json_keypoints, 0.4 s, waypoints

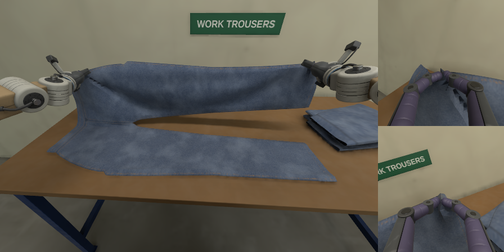R 729 -406 1091, 98 -18 -7, -20 -93 -31, 0, tips 0 -9 143, 0 7 143. L 744 494 1043, 94 33 -7, 34 -89 31, 0, tips 0 11 145, 0 -5 144. Base. Head 3 35. Camera 129 5 1239, 81 5 -58, 6 -100 0
{"right": {"points": [611.0, -384.5, 1099.3, 730.7, -397.1, 1093.8, 726.7, -415.7, 1087.6], "thumb": [0.0, -9.1, 143.0], "index": [0.0, 7.4, 143.3]}, "left": {"points": [630.9, 453.8, 1051.9, 747.1, 485.0, 1046.0, 740.3, 502.8, 1039.8], "thumb": [0.0, 10.7, 145.1], "index": [0.0, -5.2, 143.7]}, "base": [0.0, 0.0, 0.000], "head": [0.058, 0.619]}

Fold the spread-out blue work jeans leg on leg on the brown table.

{"right": {"points": [598.9, -386.8, 1080.1, 718.6, -399.4, 1075.5, 714.7, -418.0, 1069.1], "thumb": [0.0, 17.3, 126.6], "index": [0.0, -29.3, 116.0]}, "left": {"points": [629.6, 456.3, 1049.2, 745.5, 488.5, 1044.3, 738.6, 506.2, 1038.0], "thumb": [0.0, -21.1, 124.3], "index": [0.0, 32.7, 113.8]}, "base": [-0.2, 0.0, 0.000], "head": [0.058, 0.620]}
